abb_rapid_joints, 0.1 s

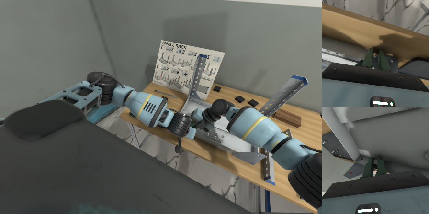R joints 84 7 -88 59 105 -64 -141, 494 66 25, -24 51 -83, -1 -85 -52, 12. L joints 89 28 -104 110 40 -70 96, 461 71 21, 44 -10 -90, 1 99 -10, 18. Torso joints 477. Base. Head 28 49. Camera 134 37 575, 58 31 -75, 47 -88 0
T_ROB_R: MoveAbsJ [84.5,7.0,-88.3,59.1,104.6,-64.3,-141.0], vmax, fine, tool0;
T_ROB_R: g_MoveTo 11.8;
T_ROB_L: MoveAbsJ [89.0,28.3,-103.8,110.2,39.7,-69.9,95.9], vmax, fine, tool0;
T_ROB_L: g_MoveTo 18.0;
Set_torso [476.8];
Set_base [0.0,0.0,0.0];
Set_head [28.3,48.7];

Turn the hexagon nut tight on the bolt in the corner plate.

T_ROB_R: MoveAbsJ [84.1,6.8,-88.3,58.7,104.7,-64.2,-141.3], vmax, fine, tool0;
T_ROB_R: g_MoveTo 0.0;
T_ROB_L: MoveAbsJ [82.0,40.1,-99.3,112.4,34.3,-45.7,98.1], vmax, fine, tool0;
Set_torso [478.0];
Set_base [0.0,0.1,0.0];
